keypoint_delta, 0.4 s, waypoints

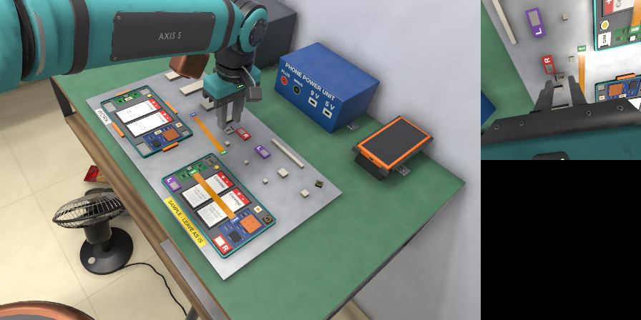R 18 518 566, -1 100 0, -77 -1 -63, 30. Camera 561, 6 75 66, 100 -8 0

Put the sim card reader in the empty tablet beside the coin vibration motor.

R501521500502501499501501501
